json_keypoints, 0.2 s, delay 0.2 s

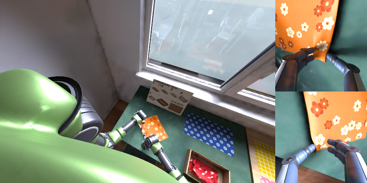R 213 -28 24, 23 -21 -95, 71 -63 31, 31, tips 0 -24 145, 12 24 146, -12 24 146. L 349 125 23, 24 -20 -95, -72 63 -31, 30, tips 0 23 145, 12 -24 147, -12 -24 147. Base. Camera 95 32 1010, 50 25 -83, 45 -89 0
{"right": {"points": [185.7, -3.5, 137.6, 195.4, -12.4, 15.6, 231.6, -44.2, 31.4], "thumb": [0.0, -23.8, 145.0], "index": [11.5, 24.2, 146.4], "middle": [-11.5, 23.8, 146.2]}, "left": {"points": [320.8, 149.5, 137.3, 331.2, 140.9, 15.4, 367.0, 109.6, 31.0], "thumb": [0.0, 22.7, 145.1], "index": [11.5, -24.3, 146.7], "middle": [-11.5, -24.4, 146.6]}, "base": [0.0, 0.0, 0.000]}

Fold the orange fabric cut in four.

{"right": {"points": [186.1, -5.1, 150.1, 195.1, -13.2, 27.9, 233.3, -45.5, 44.2], "thumb": [0.0, -25.8, 145.3], "index": [11.5, 24.7, 147.0], "middle": [-11.5, 24.5, 146.6]}, "left": {"points": [319.1, 151.5, 149.6, 328.3, 144.0, 27.3, 366.8, 111.2, 43.8], "thumb": [0.0, 26.2, 145.9], "index": [11.5, -23.5, 146.6], "middle": [-11.5, -23.7, 146.5]}, "base": [0.0, 0.1, 0.000]}
